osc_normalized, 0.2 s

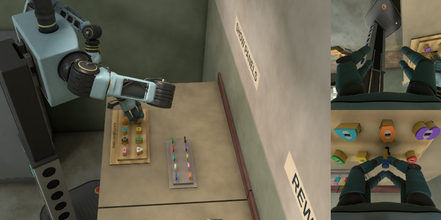R 329 -82 64, 37 -20 -91, 48 88 0, 3, tips 19 -11 129, 19 9 129, -19 5 128, -19 -6 128. L 230 189 134, -30 -31 -90, 72 -70 0, 64, tips 18 40 131, 19 -40 131, -19 -40 131, -19 40 131. Base. Camera -209 -1192 1255, 38 62 -68, 85 -53 -1

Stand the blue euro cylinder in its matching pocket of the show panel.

[0.007, 0.014, -0.016, -0.034, -0.052, 0.001, 1.00, 0.000, 0.000, 0.000, 0.000, 0.000, 0.000, 0.000, 0.000, 0.000, 0.000, 0.000, 0.000, 0.000, 0.000, 0.000, 0.000, 0.000, 0.000, -0.16, 0.000, 0.000, 0.000, 0.000, 0.000, 0.000, 0.000, 0.000, 0.000, 0.000, 0.000, 0.000, 0.000, 0.000, 0.000]
